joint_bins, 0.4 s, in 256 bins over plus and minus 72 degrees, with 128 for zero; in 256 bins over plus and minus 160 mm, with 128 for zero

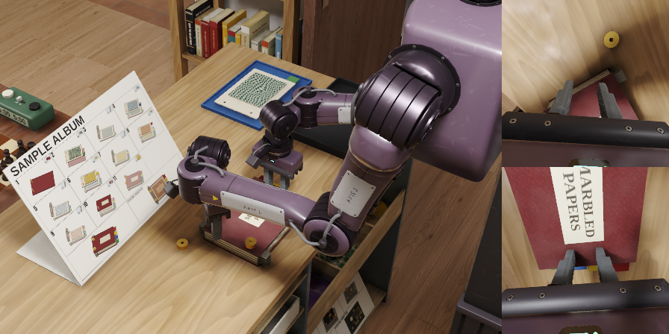R joints 9 -1 -23 79 -40 -87 -26, 432 -31 50, 0 0 -100, 100 0 0, 30. L joints 12 -2 7 79 -80 -93 -53, 462 175 78, 0 0 -100, 80 -60 0, 36. Torso joints 928. Base. Camera -226 1040 1204, 43 -63 -65, -83 -56 0

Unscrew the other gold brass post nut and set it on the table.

128 128 128 128 128 128 128 70 110 121 128 149 134 123 37 83 128 128 128 128
